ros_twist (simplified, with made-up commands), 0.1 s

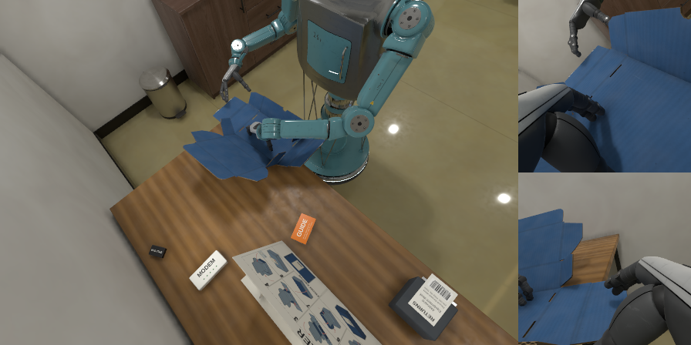R 393 -288 38, 22 81 -54, 98 -19 11, 96, tips 15 -12 123, 21 105 124, 4 106 125. L 480 -27 15, 1 -2 -100, 1 100 -2, 96, tips 15 12 123, 22 -106 124, 4 -109 125. Base. Camera 821 547 960, -21 -43 -88, -74 66 -14

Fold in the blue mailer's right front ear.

right_twist: {linear: {x: -0.019, y: 0.123, z: -0.010}, angular: {x: 0.01, y: -0.12, z: -0.20}}
right_gripper: {position: 0.096}
right_thumb: {thumb_x: 0.000, thumb_y: 0.000, thumb_z: 0.000}
right_index: {index_x: 0.000, index_y: 0.000, index_z: 0.000}
right_middle: {middle_x: 0.000, middle_y: 0.000, middle_z: 0.000}
left_twist: {linear: {x: 0.000, y: 0.000, z: 0.000}, angular: {x: 0.00, y: 0.00, z: 0.00}}
left_gripper: {position: 0.096}
left_thumb: {thumb_x: 0.000, thumb_y: 0.000, thumb_z: 0.000}
left_index: {index_x: 0.000, index_y: 0.000, index_z: 0.000}
left_middle: {middle_x: 0.000, middle_y: 0.000, middle_z: 0.000}
cmd_vel: {linear: {x: 0.000, y: 0.000}, angular: {z: 0.00}}
